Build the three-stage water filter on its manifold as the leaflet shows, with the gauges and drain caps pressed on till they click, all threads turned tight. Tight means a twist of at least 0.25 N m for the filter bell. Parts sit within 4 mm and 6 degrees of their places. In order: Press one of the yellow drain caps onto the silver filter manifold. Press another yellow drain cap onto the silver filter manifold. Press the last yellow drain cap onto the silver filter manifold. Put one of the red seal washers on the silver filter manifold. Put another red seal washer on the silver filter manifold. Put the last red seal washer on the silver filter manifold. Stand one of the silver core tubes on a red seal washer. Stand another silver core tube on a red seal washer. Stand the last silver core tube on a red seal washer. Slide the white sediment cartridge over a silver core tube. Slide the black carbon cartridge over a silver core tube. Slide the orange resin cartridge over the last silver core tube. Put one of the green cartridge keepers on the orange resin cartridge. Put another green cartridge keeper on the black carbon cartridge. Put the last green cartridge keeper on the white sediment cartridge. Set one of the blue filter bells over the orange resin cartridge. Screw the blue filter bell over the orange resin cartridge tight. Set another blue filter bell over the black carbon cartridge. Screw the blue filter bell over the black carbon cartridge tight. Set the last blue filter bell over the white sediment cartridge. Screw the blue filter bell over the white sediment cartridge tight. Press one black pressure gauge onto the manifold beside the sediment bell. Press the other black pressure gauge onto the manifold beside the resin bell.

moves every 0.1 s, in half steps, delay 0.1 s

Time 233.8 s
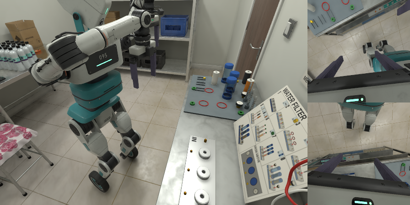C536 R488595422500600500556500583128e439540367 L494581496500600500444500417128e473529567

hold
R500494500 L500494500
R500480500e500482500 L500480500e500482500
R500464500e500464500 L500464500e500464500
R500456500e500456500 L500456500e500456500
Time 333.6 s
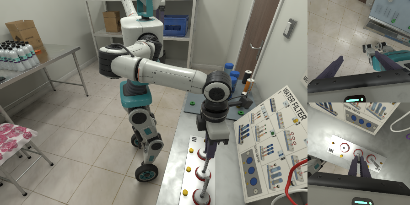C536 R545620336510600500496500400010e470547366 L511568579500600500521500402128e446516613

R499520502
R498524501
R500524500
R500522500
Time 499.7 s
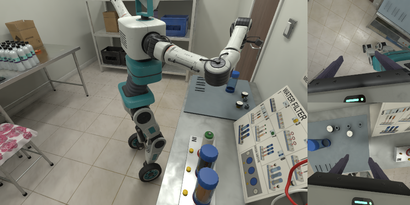C536 R598608447498600499452498412078e560567389 L497568584500600500536500407128e427516608

R546506570501464498500e548482554
R548508571502464499500e545480557
R549508573502462499500e543476559
R553508574502462499500e541482565
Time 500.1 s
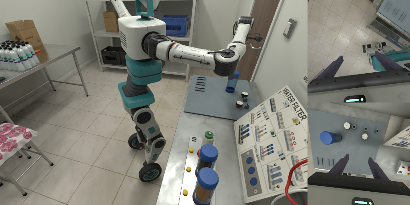C536 R607610461498600499475499403078e569564398 L497568584500600500536500407128e427516608

R554510577501464498500e542494577
R558514580501464498500e539500585
R559516582502464499500e534500589
R558516578502470499500e524498587
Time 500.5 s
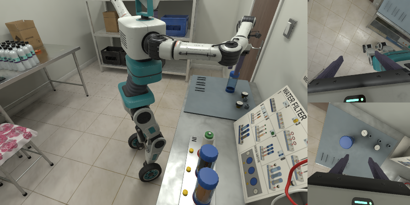C536 R621613480497600499507499400078e579562421 L497568584500600500536500407128e427516608

R553520568501478498500
R538524549501486496500
R521524527
R510516509
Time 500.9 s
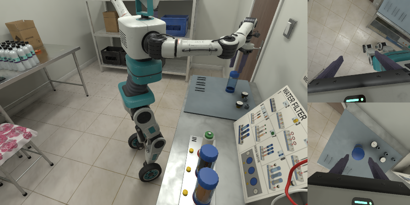C536 R629617491498600499518499402078e582561434 L497568584500600500536500407128e427516608

R503508503
hold
hold
R503514497
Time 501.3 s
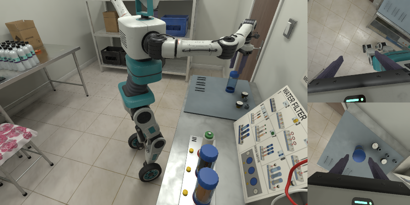C536 R629618492499600499518499402078e582562436 L497568584500600500536500407128e427516608

R505528497
R504536499
R502536501
R500532500
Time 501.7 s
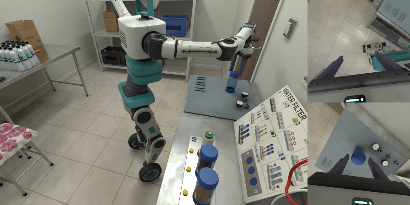C536 R630625491499600499518500402078e582566435 L497568584500600500536500407128e427516608

R498522499
R500512500
R500504500
hold
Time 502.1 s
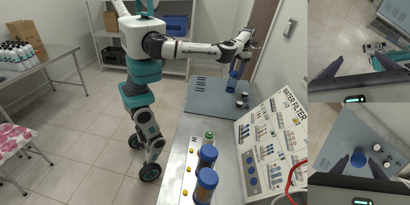C536 R630628491499600499518500402078e582567435 L497568584500600500536500407128e427516608

R500500500500500500460
R500500500500500500460
R500500500500500500460
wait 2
R500500500500500500460
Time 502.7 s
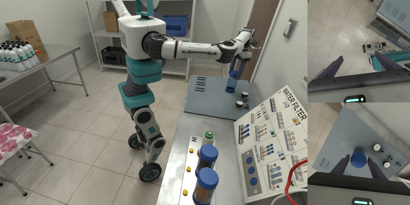C536 R630628491499600499518500402057e582567435 L497568584500600500536500407128e427516608

R500496500500500500490
R497482497500500500490
R490464493500498500490
R468452476500492500500
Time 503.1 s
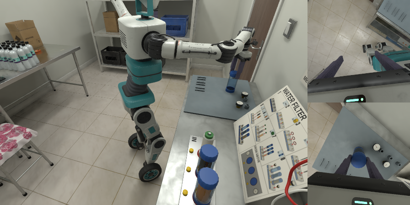C536 R630626491499600499518499402057e582566433 L497568584500600500536500407128e427516608

R447446455502484501500
R432450440501476502500
R424458433499470504500
R425462430499464502500
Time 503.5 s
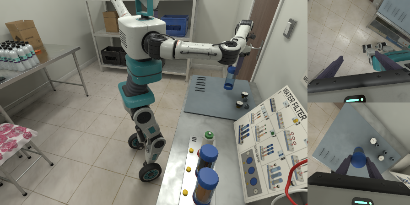C536 R620616482500600500529500404057e579563421 L497568584500600500536500407128e427516608

R428464428499462502500
R431468429499462502500
R437472433499462504500
R440472434499462504500
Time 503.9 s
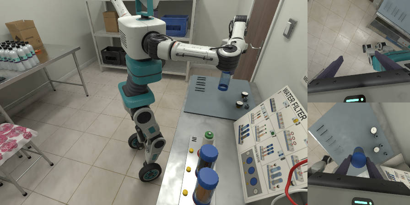C536 R602608465500600500557500418057e569561399 L497568584500600500536500407128e427516608

R443474433499462502500
R445476431501462502500
R449476433501462502500
R453478434499462502500
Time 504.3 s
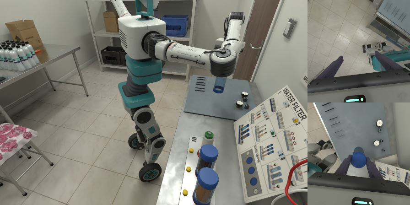C536 R592603452499600500575500434057e561560389 L497568584500600500536500407128e427516608

R453478434499462502500
R455478434499462502500
R457478433499462502500
R460480432499462502500
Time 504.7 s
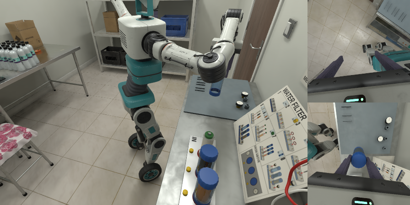C536 R582599438499600500591501459057e547559378 L497568584500600500536500407128e427516608

R461480434500464500500
R466482440500468500500
R470484445499472502500
R472484446499472502500e441488482 Le500502500
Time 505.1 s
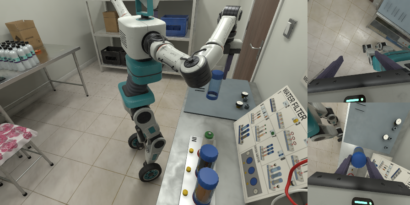C536 R572594422499600500599501487057e529559369 L497568584500600500536500407128e427516608

R471482437500468500500e424476483
R467480428500464500500e410468486
R467478423500464500500e406462493
R469478422500462500500e406454501
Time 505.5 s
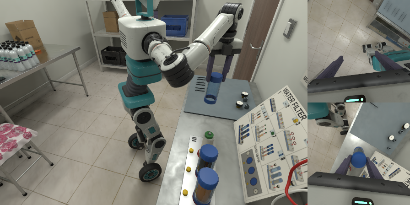C536 R566590407499600500599501512057e510552366 L497568584500600500536500407128e427517608

R470478418498462499500e408454508
R471478414498462499500e414452516
R471478410499462502500e422448523
R472478406500462500500e434452526
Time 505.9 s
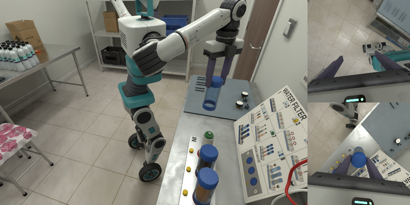C536 R559585389499600500592501540057e491542369 L497568584500600500536500407128e427517608

R474482400498462499500e446454528
R474486398498466499500e465470521
R478494406498472499500
R484506420498478501500
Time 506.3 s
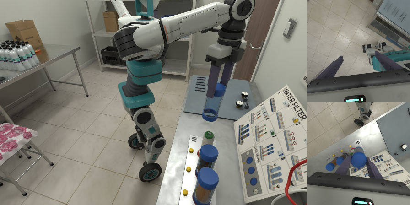C536 R554582367499600500578500562057e482536373 L497568584500600500536500407128e427517608

R492518450
R496522478
R500514494
hold
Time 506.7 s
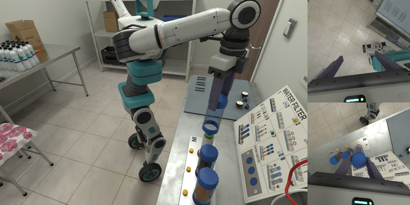C536 R552585358498600499574502568057e482538372 L497568584500600500536500407128e427517608

hold
hold
hold
R502514501
R502530501
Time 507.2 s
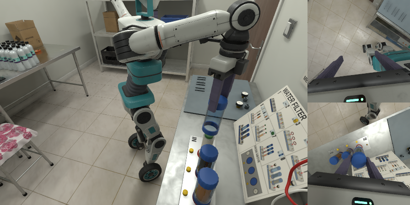C536 R552586358498600499574502568057e482538372 L497568584500600500536500407128e427517608

R500542500
R499552498
R498568499
R498582499
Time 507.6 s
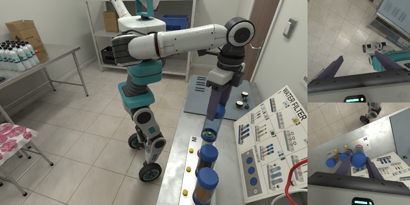C536 R552596358498600499573502568057e481541372 L497568584500600500536500407128e427517608

R498582499
R498574499
R500558500
R500542500
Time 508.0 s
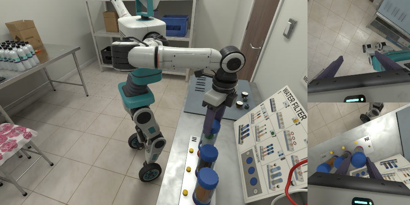C536 R552614358498600499573502568057e479544371 L497568584500600500536500407128e427517608

R500532500
R500524500
R499512502
hold
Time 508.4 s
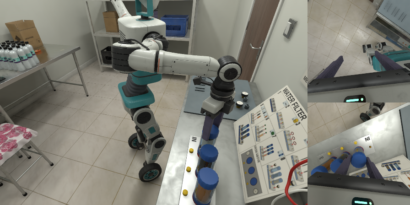C536 R552619358499600499574502568057e479546371 L496568584500600500536500407128e427517608

R500510500
hold
hold
R503502503e499510498
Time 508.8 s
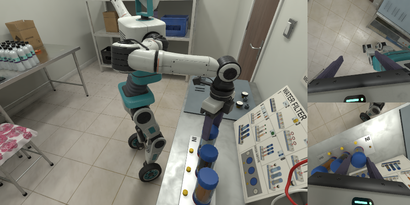C536 R552619358499600499574501568057e479546371 L497568584500600500536500407128e427517608

R505494504e503506497
hold
hold
R500506500
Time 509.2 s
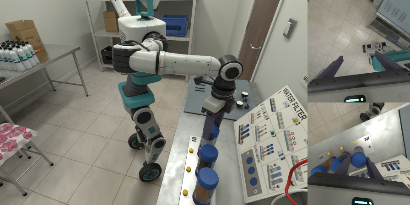C536 R552618358498600499574502568057e479547371 L497568584500600500536500407128e427516608

R500514500
R500510500
R505502504501498498500
hold
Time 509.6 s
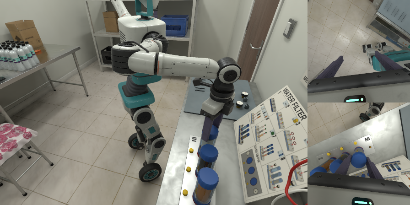C536 R552620358499600500573501568057e479547371 L496568584500600500536500407128e427516608

hold
R506502502498542499500
R506502502498586499500
R506502502498602499500e504490501
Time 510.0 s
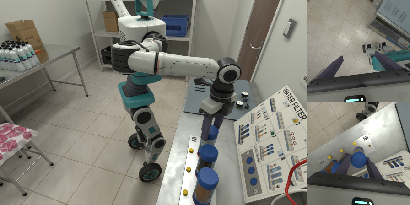C536 R552620358499600500591501542057e479545371 L496568584500600500536500407128e427516608

R506502502496602499500
R506502502496604501500
R506502502496604501500e508482502
R508502502498602501500
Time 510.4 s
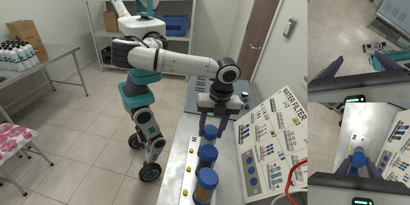C536 R551620358499600500594501466057e479543372 L496568584500600500536500407128e427517608

R508502502498602501500
R508502502498604501500e510484501
R508502502498604501500e508488500
R508502502498602499500e512484502
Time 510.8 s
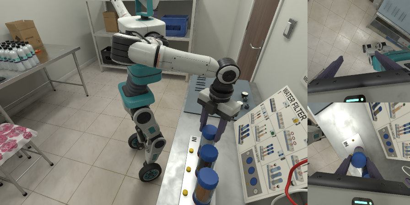C536 R551620358499600500552501415057e480540372 L496568584500600500536500407128e427517608

R510502503498602499500e511480503
R510502501496604499500e511480503
R510502501496604501500e511478503
R508502500496602501500e513476504
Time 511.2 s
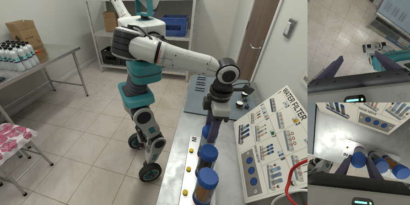C536 R551620358499600501477500403057e481536373 L496568584500600500536500407128e427517608

R509502498496602501500e513476506
R509502498496604501500e515474507
R509502498496604501500e517474507
R509502498496602501500e519472508
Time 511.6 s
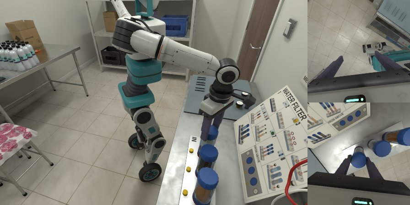C536 R551621358499600501416500446056e482532374 L496568584500600500536500407128e427517608

R509502498495602503500e521472508
R507502498495604503500e522470509
R507502498495604503500
R507502498495602503500
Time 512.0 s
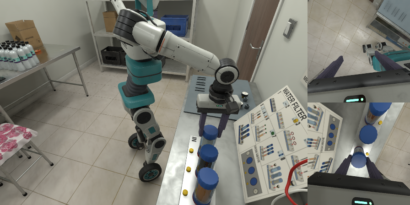C536 R552621358500600501402500521057e484526376 L496568584500600500536500407128e427517608

R507502498495602503500e528470511
R505502497497604503500
R504502499497596503514
R504502499497560503500
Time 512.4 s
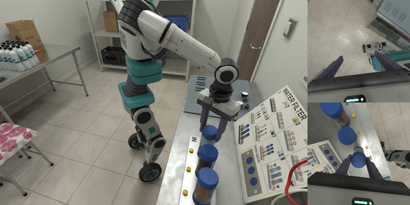C536 R552621358500600500444500583057e488520379 L496568584500600500536500407128e427517608

R504502499499522502500
hold
R500502500499492502500
R500500500499456502500e490516491
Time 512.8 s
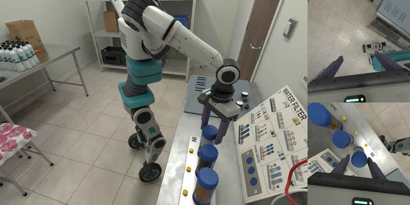C536 R552621358499600500457500590071e491517380 L497568584500600500536500407128e427517608

R499500502500416500500
R500500500502398501500
R500500500501396502500
R500500500500394500500e483532487
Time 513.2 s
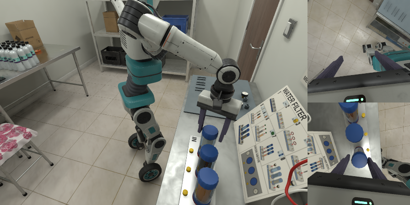C536 R552621358499600500413499550071e488522378 L497568584500600500536500407128e427517608

R500500500500394500500
R500500500502396501500
R500500500502396501500e489528488
R500500500502394501500
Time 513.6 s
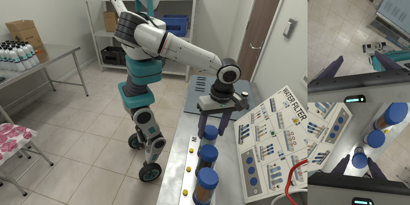C536 R552621358499600500404499473071e485528376 L497568584500600500536500407128e427517608

R500500500502394501500
R500500500500396500500e492526493
R500500500500396500500
R500500500502394501500
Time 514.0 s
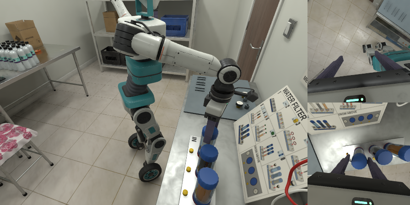C536 R552621358499600499462499408071e482535373 L497568584500600500536500407128e427517608

R500500500502394501500e496522493
R500502500499396502500
R500502500500396500500
R500500500502394501500e495522494
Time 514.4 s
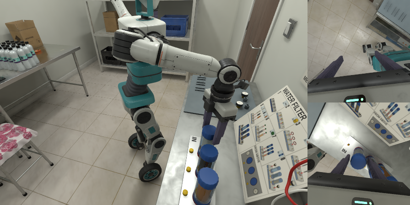C536 R552621358499600499540500408071e481538372 L497568584500600500536500407128e427516608

R500498500502394501500
R500500500501396502500
R500500500501396502500e499518496
R500500500502394501500
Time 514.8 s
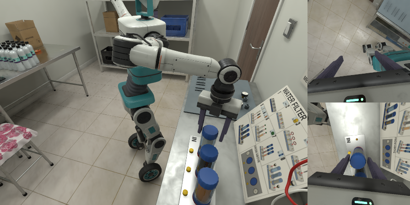C536 R552621358498600500594501465071e480543371 L497568584500600500536500407128e427517608

R500500500502394501500
R498500499500396500500e499514498
R500500500500396500500
R500500500502394501500
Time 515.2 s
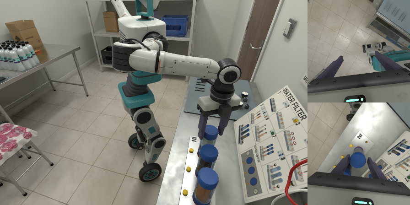C536 R552621358499600499594501533071e479545371 L497568584500600500536500407128e427517608

R500500500501402502460e501514496
R500500500499438502460
R500502500500476500460
R499502502500496500460
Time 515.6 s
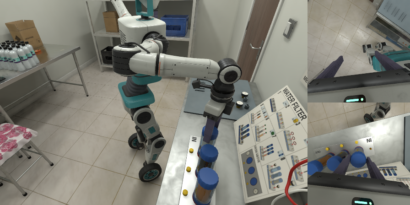C536 R552621357498600499561502579058e479548370 L497568584500600500536500407128e427516608

R503500505500500500490
R503500503500500500490
R503500503500502500490
hold
hold
R503500505500500500500
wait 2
R503500503500546500500
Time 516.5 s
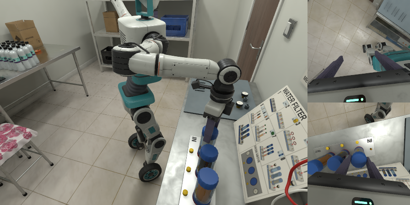C536 R552621358499600499560501580057e479548370 L497568584500600500536500407128e427516608

R503500503500590500500e504490501
R503500505498606499500
R503500505498606499500
R505500506498608499500e504488501
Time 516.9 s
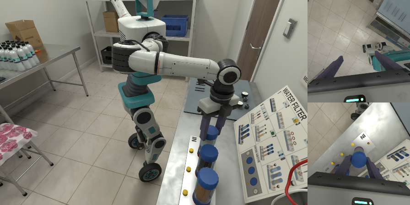C536 R552621357499600500595501530057e479546371 L497568584500600500536500407128e427517608

R505500506498608499500
R507500506498608499500
R507500506498608499500e508482502
R509500505498608499500e508488500
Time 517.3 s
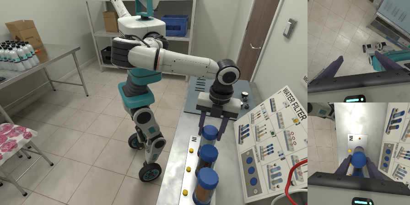C536 R551621357499600500588501452057e479542372 L496568584500600500536500407128e427517608

R509500505498606499500e508488500
R509502505498606499500
R511502503496608499500
R512502502496608499500
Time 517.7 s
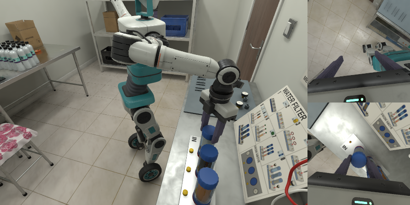C536 R551621358498600500517501401057e481538372 L496568584500600500536500407128e427516608

R512500502497608497500e507482504
R513500500497608497500e507484504
R513500500494608498500e509480505
R511500497494608498500
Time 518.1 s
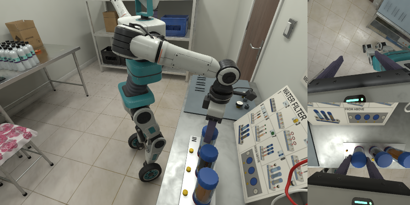C536 R551621358498600502449500414057e482535373 L496568584500600500536500407128e427517608

R511500497494608498500
R509500497494608500500
R509500497494608500500e516472509
R507500496493608502500e519474508
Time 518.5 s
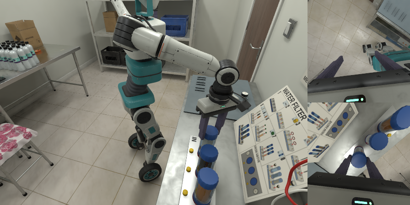C536 R551622359499600502403500477057e483530375 L496568584500600500536500407128e427517608

R507500496493608502500
R507500496495608503500
R506500495497608503500e526470510
R505500497498608501500
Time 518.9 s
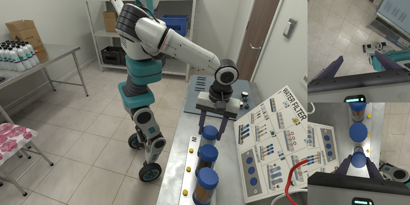C536 R552622358500600500421500562057e487523378 L497568584500600500536500407128e427517608

R505500497498600501514
R503500497498562501500
R502500499498524501500
hold
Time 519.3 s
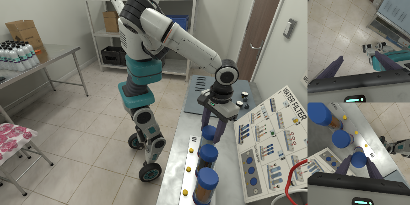C536 R552622358500600500458500591057e490518380 L497568584500600500536500407128e427517608

hold
R500500500499500502500
R500500500499492502500
R500500500499456502500e490518491
